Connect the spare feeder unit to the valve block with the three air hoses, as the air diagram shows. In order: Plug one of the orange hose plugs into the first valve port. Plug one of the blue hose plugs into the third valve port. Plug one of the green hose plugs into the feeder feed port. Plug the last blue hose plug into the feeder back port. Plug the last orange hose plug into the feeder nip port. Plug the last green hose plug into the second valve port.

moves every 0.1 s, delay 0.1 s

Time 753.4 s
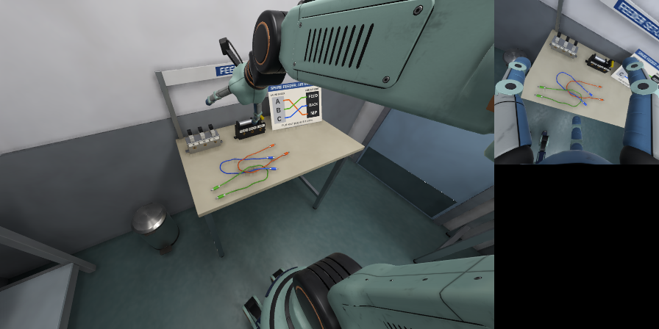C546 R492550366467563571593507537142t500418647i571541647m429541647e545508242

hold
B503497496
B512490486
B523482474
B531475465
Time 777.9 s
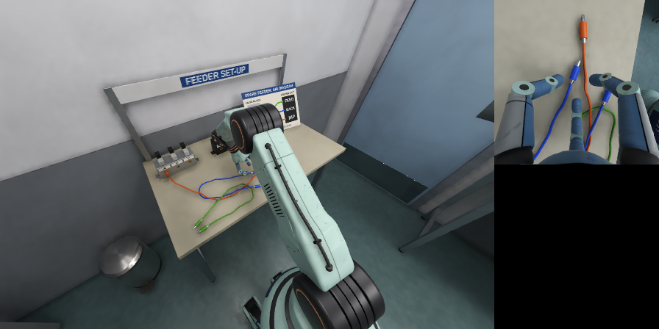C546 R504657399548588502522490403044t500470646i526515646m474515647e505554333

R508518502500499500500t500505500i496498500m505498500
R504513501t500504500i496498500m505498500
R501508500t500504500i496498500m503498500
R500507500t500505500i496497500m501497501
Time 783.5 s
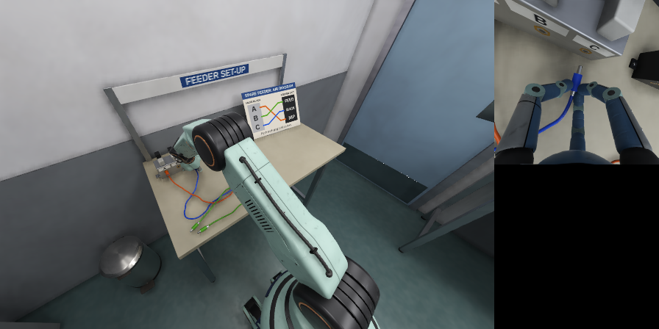C546 R429657401488588546589490544007t500485645i504508643m493508643e487553320

hold
hold
R496499504501502501500
R493498509502504501500
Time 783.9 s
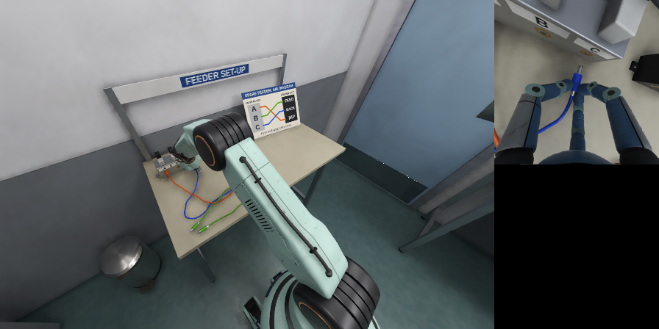C546 R429657401487588546589490544007t500485645i504508643m493508643e487553320

R494499509
R496500506
R497500504
R497500504
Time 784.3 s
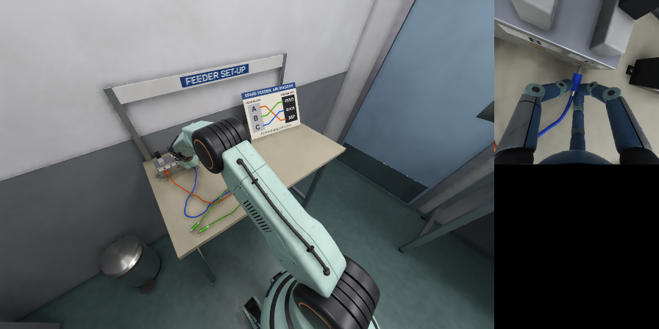C546 R427657404488587548591490541007t500485645i504508643m493508643e486556321

R497500504
R498500503
R499500502
Rt500523487i479483481m522483481
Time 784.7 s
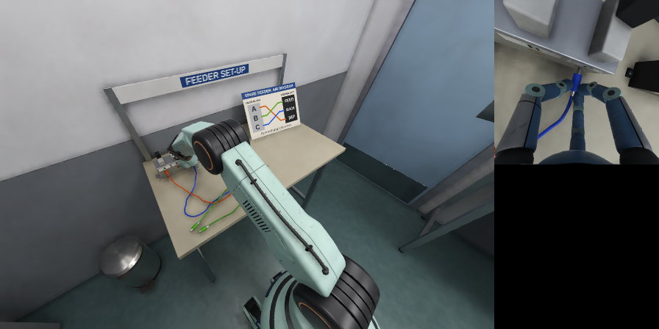C546 R426657406488587548591490541007t500485645i504508643m493508644e485558322

Rt500526484i476481477m525482477
Rt500528482i474479473m528480474
R499500502
R498500504
R496500506
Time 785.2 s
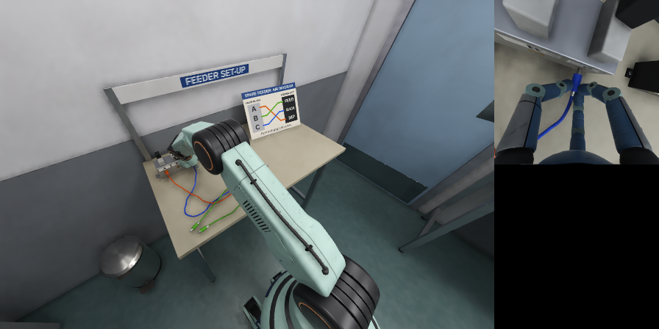C546 R426657406488587548591490541007t500485645i504508643m493508643e485558322

R495500508
R494500508
R494500508
R493501510
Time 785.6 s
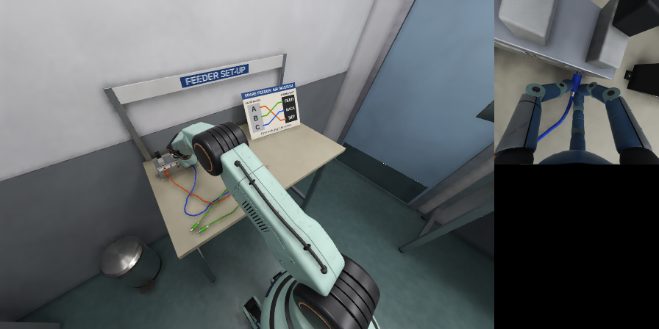C546 R424656408488587547591490541007t500486645i504508643m493508643e484561323

hold
R496501506
hold
R496502506
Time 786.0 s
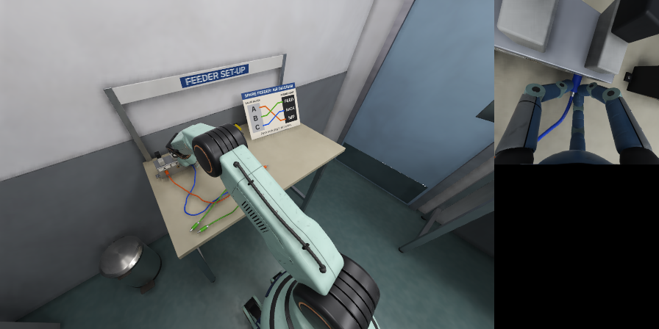C546 R423657409488587547591490541007t500486645i503508643m493508644e483562324

R498502503
R500501501
R501501499
R502500498
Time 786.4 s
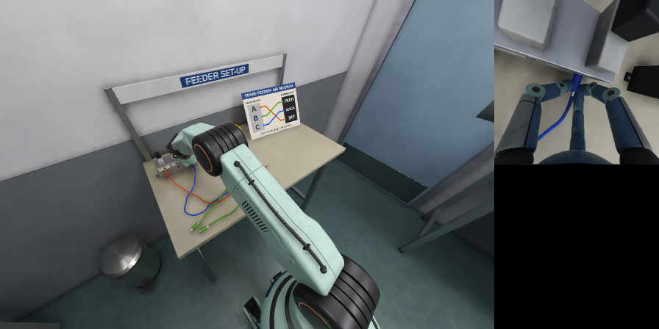C546 R424657408487587548590490541006t500486645i504508643m493508643e484561323

R502500498
Rt500525485i476481477m525482478
Rt500528482i474479472m527480473
hold
Ri473480473m527481474
Rt500518489i483486483m518486484
R501500499t500499498i504498498m497498498
R501500498t500485502i520508503m482507503
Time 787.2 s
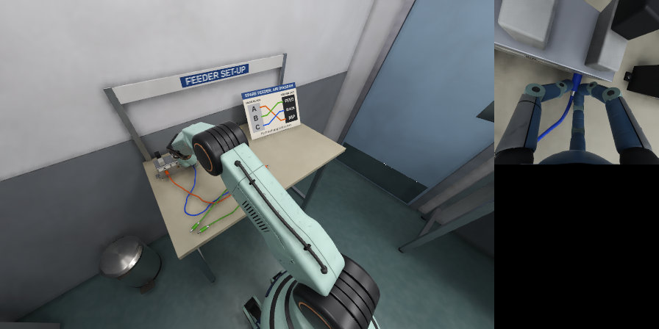C546 R424657408487587548591491541007t500485645i504508644m494508643e485560322

R502500497t500484502i521509504m478509504
R503499495t500484502i519508504m476509504
R504496494t500494500m489505501
R505490492t500499500i504501500m497501500
